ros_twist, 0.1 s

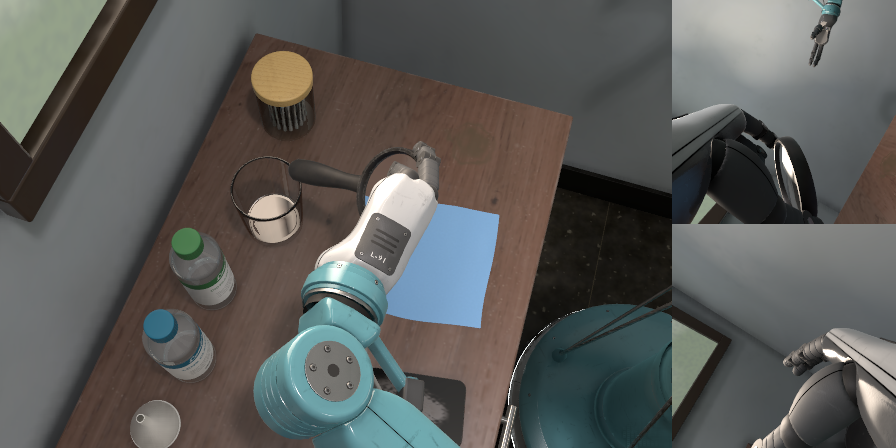R 417 -88 276, 33 94 -3, 90 -33 -28, 96, tips 15 -12 123, 21 106 124, 4 106 125. L 303 415 198, 59 -31 -74, -36 73 -59, 53, tips 16 -1 124, 16 -93 125, 6 -45 63. Camera 68 575 763, 37 -16 -91, -44 -90 -2

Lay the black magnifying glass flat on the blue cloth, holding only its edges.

right_twist: {linear: {x: 0.000, y: 0.000, z: 0.000}, angular: {x: 0.00, y: 0.00, z: 0.00}}
right_gripper: {position: 0.096}
right_thumb: {thumb_x: 0.000, thumb_y: 0.000, thumb_z: 0.000}
right_index: {index_x: 0.000, index_y: 0.000, index_z: 0.000}
right_middle: {middle_x: 0.000, middle_y: 0.000, middle_z: 0.000}
left_twist: {linear: {x: -0.048, y: -0.042, z: -0.095}, angular: {x: 0.48, y: -0.29, z: -0.45}}
left_gripper: {position: 0.037}
left_thumb: {thumb_x: 0.000, thumb_y: 0.000, thumb_z: 0.000}
left_index: {index_x: 0.000, index_y: 0.000, index_z: 0.000}
left_middle: {middle_x: 0.000, middle_y: 0.000, middle_z: 0.000}
